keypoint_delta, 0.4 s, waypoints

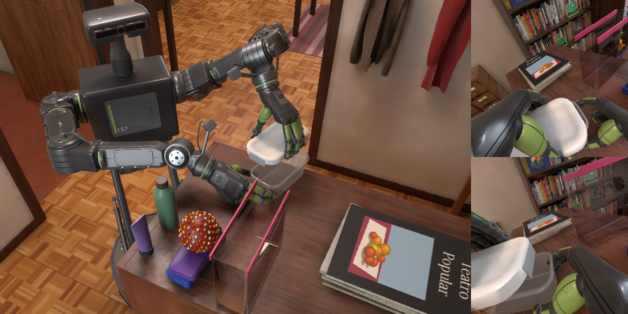R 59 759 713, 76 55 34, 44 -5 -90, 71, tips 15 4 124, 24 93 125, 7 87 125, -10 42 56, -22 42 51. L 84 671 765, -16 96 -23, -74 3 67, 94, tips 15 10 124, 21 -99 125, 4 -99 125, -12 -99 121, -28 -106 101. Camera 1955, -1 68 73, 100 1 0

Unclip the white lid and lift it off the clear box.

R442490495516493484497495509t500509500i500491501m500493501r500498510l501497508 L488490580512500483500502516t501460503i500523502m500514499r500507501l500500500
